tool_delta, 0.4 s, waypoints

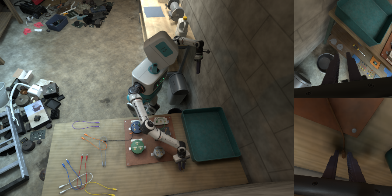R 369 1391 173, 17 87 -45, 93 0 37, 24. L 562 1139 994, 14 82 -56, -56 -40 -73, 20. Base. Camera 1411, 5 86 52, 100 -6 0

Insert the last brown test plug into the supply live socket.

R502502501499460500500 L500500500 B500500500
